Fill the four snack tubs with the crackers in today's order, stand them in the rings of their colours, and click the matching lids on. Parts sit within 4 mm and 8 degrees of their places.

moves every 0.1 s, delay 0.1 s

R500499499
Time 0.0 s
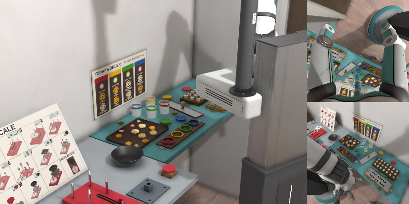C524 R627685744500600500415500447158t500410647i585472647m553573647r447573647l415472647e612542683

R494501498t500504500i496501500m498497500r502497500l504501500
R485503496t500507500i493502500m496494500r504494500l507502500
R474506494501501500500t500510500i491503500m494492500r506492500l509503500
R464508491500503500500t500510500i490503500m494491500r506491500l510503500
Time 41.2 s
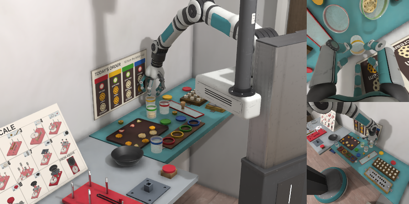C524 R500721786483598512420479555060t500462647i536488647m522530647r477531647l464489647e555599709

R499507500
R497515502
R497519501
R499518500
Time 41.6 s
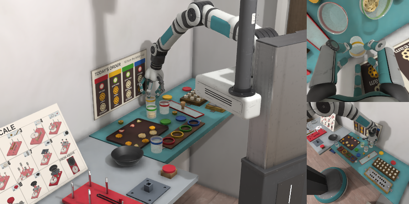C524 R499725787483598512419479555060t500462647i536488647m522530647r477531647l464489647e554603710

R501516500
R502511500
R502505500
hold
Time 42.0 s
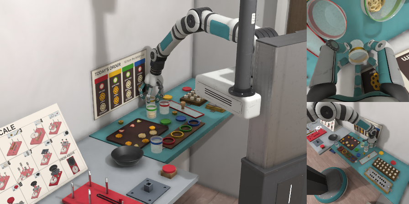C524 R499732787483598512419479555060t500462647i536488647m522530647r477531647l464489647e554610710

R501499499
hold
Rt500502500i498501500m498498500r502498500l502500500
Rt500505500i495502500m496495500r503496500l505501500
Rt500505500r503496500
Rt500505500i495501500m497495500r503496500l505501500
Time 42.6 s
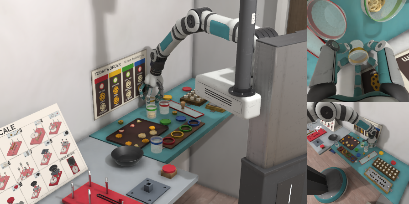C524 R499732787483598512419479555056t500464647i534489647m521529647r479529647l465489647e554610710

Rt500504500i496501500r503496500l505502500
Rt500503499i496501499m497496498r503496499l504501499
Rt500504498i494502498m495494497r504495498l505502498
Rr504495497
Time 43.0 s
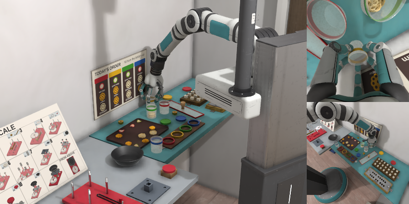C524 R499732787483598512419479555049t500467647i531490647m519526647r481526647l469490647e554610710

hold
Rt500504498i495502498m496495498r503496498
hold
R502498500
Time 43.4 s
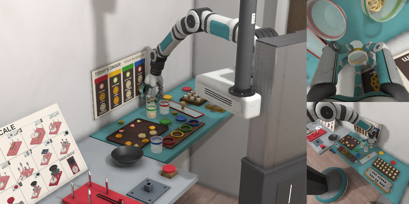C524 R499732787483598512419479555048t500467646i530490647m519526647r481526646l470490646e554610710

R506494501
R511491501
R516493502
R519498503
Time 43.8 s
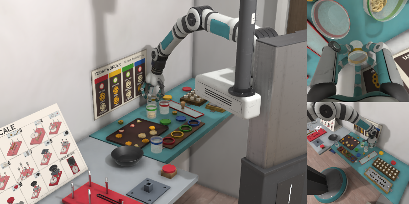C524 R501730788483598512420479555048t500468646i530490646m518526647r481526646l469490646e555607711

R520499504
R519501503
R514504501
R508506501
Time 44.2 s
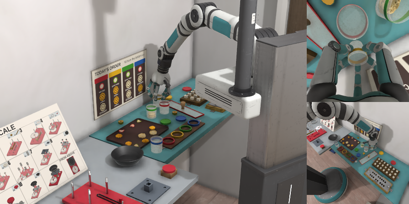C524 R509730789482598512420479555048t500468646i530490646m518526647r481526646l469490646e558604712

hold
hold
R501499499
hold
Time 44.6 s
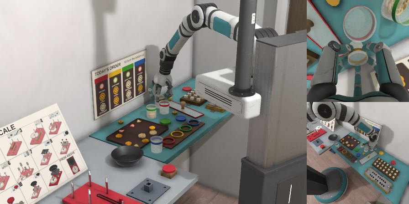C524 R511732789483598512419479555048t500467646i530490646m518526647r481526646l469490646e559605713

Rt500503499i497501498m498496498r502497498l503501498
Rt500501500i499500500m499499500r501499500l501500500
Rt500499500i501500500m500501500r500501500l499500500
Rm500501500
Rt500499500i501500500m501501500r499501500l499500500
Rt500499500
Rt500497500i503499500m502502500r498502500l497499500
Rt500496500i504499500m502503500r498503500l496499500
Ri504498500m503504500r498503500
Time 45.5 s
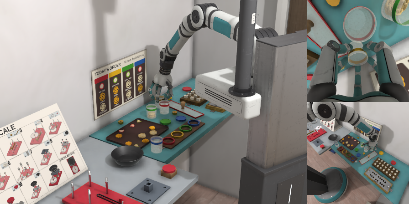C524 R511732789483598512419479555054t500464646i533490647m520528647r479528647l467489646e559606713

Ri503499500l497499500
Rt500499500
hold
hold
R502493499
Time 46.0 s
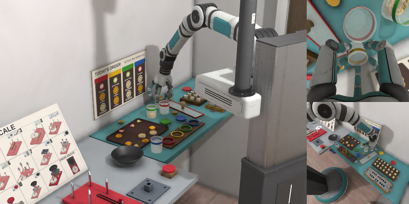C524 R511732789483598512419479555061t500462646i536488647m523531647r478531647l463488647e559606713

R503486498
R504480497
R505478496
R504480497
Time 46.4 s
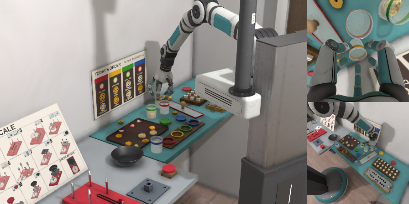C524 R512725789482598512420479555061t500462646i536488647m523531647r478531647l463488647e560598712

R503486498
R502492499
hold
hold
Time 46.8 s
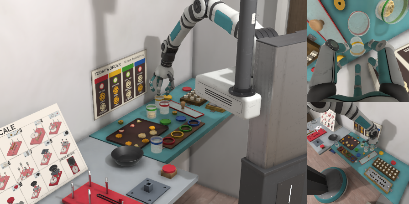C524 R512721788483598512420479555061t500462646i536488647m523531647r478531647l463488647e561595711

hold
hold
R500499489t500503500i497501500m497496500r503497500l503501500
R497499477500500499500t500507500i493502500m495493500r505494500l507502500
R494499464499500498500t500510500i490503500m493491500r506491500l510503500
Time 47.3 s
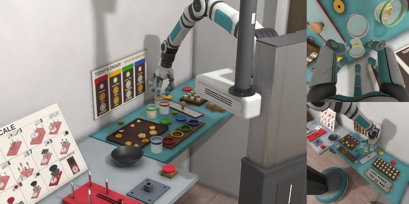C524 R512721785483598512419479555058t500463646i535489647m522530647r479530647l464488647e560593711

R493499455498500497500t500505500i495502500m496495499r503495500l505501500
R491499450497500496500t500505500i495502500m497496499r503496500l505502500
R491499448497500495500t500502500i497501499m498496499r502497499l503501499
R491500447496500495500t500504498i493502497m496494497r504494497l506502497
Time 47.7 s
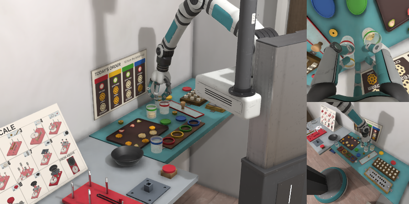C524 R508721765488599509419485556041t500471647i528491647m516523647r483523647l472491647e555584704

R491500447496500495500t500502500i498500500m500499500r501499500l502501500
R491499447496500495500t500502499i497501499m499498499r502497499l503501499
R491499447496500495500t500499501i502499501m501502501r499502501l498499501
R492501449496500495500t500499500i500500501m500501500r501500500l500500501
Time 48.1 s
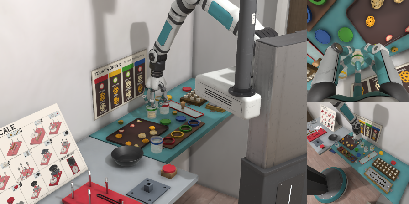C524 R504722742496600504418494557034t500474646i524492646m515520645r485520646l475492645e549577695

R493503454497500496500t500499501i502500501m501502501r499502501l499500501
R495506466i501500501
R497507480499500500500
R500505491
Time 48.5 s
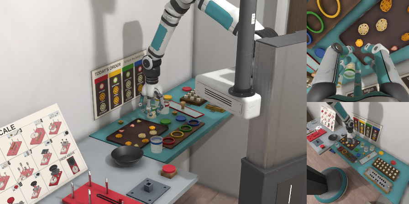C524 R501724724501600501418500557037t500473647i525492647m515521646r485521647l474492646e543575688

R501501497
hold
hold
hold
R502507500
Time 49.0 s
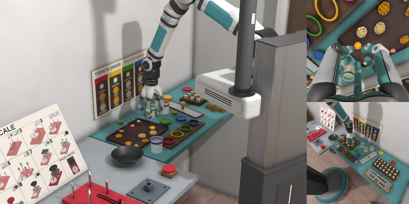C524 R501725723500600500418500557037t500473647i526492647m516522646r485521647l474492646e542575687

R502516500
R502524500
R501527500
R502524499
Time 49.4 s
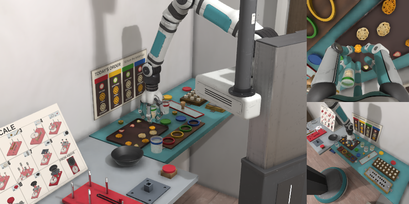C524 R501733723501600500418500557037t500473647i526492647m516522646r485521647l474492646e540581689

R501518500
R501513500
R501510500
hold
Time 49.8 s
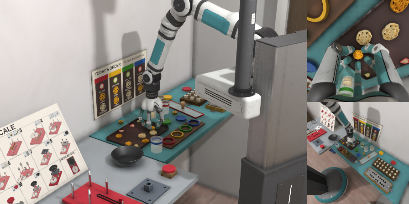C524 R501741723500600500418500557037t500473647i526492647m516522646r485521647l474492646e538588691

R502501499
hold
R501499500
hold
Rt500502500i498501500m499499500r501498500l502500500
Rt500505500i495501500m498496500r503496500l504501500
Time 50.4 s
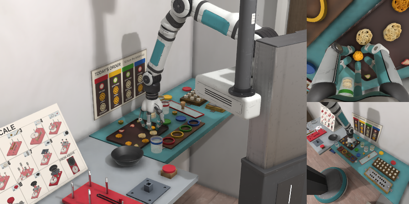C524 R501742723500600500418500557037t500473647i526492647m516522646r485521647l474492646e537589691

Rt500505500l504501500
Rt500505500i495502500m497496500r503496500l504501500
Rt500504500i496501500m497496500r502497500l504501500
Rt500502499i496501498m498498499r502497498l502501499
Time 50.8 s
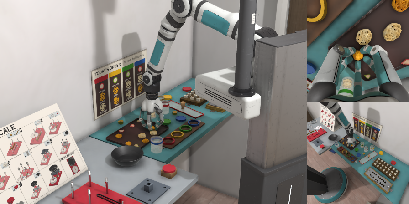C524 R501742723500600500418500557029t500477647i522493647m514518646r487518647l478493646e537589691

Rt500503498i495501497m498498498r503495497l503501498
hold
hold
Rm499499499
